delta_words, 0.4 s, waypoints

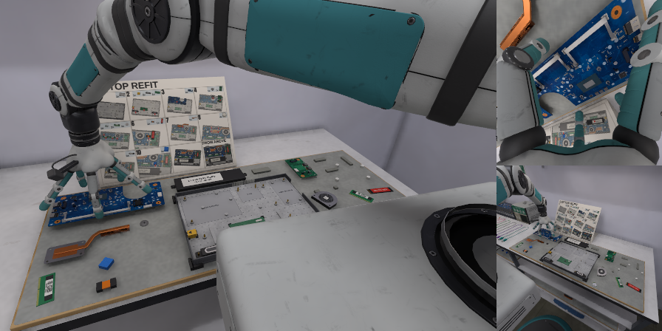R -353 452 570, 0 100 0, -36 0 93, 140, tips 0 -78 147, 113 -36 129, 46 63 147, -46 63 147, -113 -37 129. Base. Camera 501, 3 52 85, 100 -5 0

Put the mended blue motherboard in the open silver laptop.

R down 17 near 1 ccw 1 open 1t500500500i500500500m500500500r500500500l500500499 B500500500
